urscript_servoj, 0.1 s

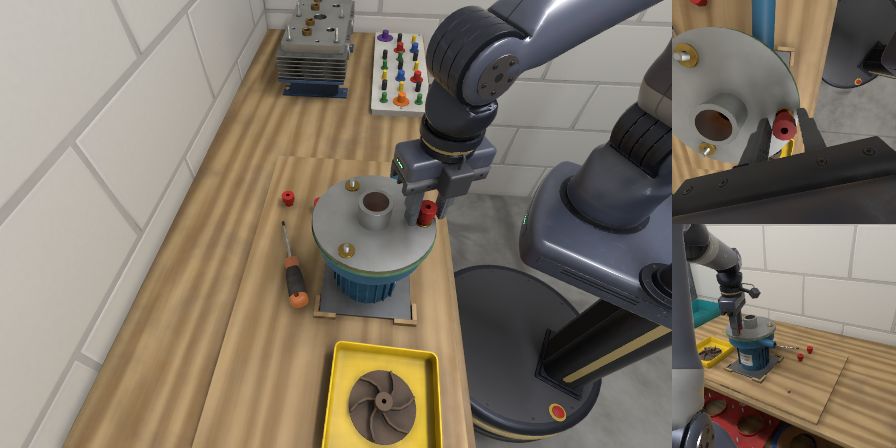R joints -53 26 84 0 70 -86, 328 350 211, 0 0 -100, -66 -75 0, 36. Torso joints 518. Base. Camera 262 693 596, 33 -52 -78, -85 -53 0
servoj([-0.9168, 0.4493, 1.4580, -0.0005, 1.2282, -1.4984])
rq_move(173)
set_torso([0.518])
set_base([0.000, 0.000, 0.0000])

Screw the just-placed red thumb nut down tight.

servoj([-0.9154, 0.4503, 1.4554, 0.0018, 1.2310, -2.0241])
